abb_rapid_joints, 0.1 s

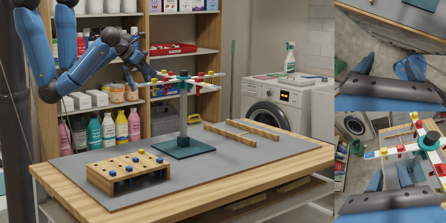R joints -4 6 132 27 -96 155, 516 -84 309, 55 49 -68, 67 -74 1, 42. L joints 4 -8 135 11 -105 143, 422 196 197, 36 -16 -92, -60 -80 -9, 84. Torso joints 824. Base. Camera 843 -1802 612, -14 96 -26, 99 15 0
T_ROB_R: MoveAbsJ [-4.2,5.6,131.9,26.7,-95.9,154.6], vmax, fine, tool0;
T_ROB_R: g_MoveTo 41.9;
T_ROB_L: MoveAbsJ [3.7,-8.2,134.5,11.0,-105.4,143.3], vmax, fine, tool0;
T_ROB_L: g_MoveTo 84.4;
Set_torso [824.5];
Set_base [0.0,0.0,0.0];

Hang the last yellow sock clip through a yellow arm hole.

T_ROB_R: MoveAbsJ [2.2,0.4,134.3,29.2,-97.0,149.2], vmax, fine, tool0;
T_ROB_L: MoveAbsJ [3.7,-8.2,134.4,11.0,-105.4,143.3], vmax, fine, tool0;
Set_base [0.0,0.3,0.0];
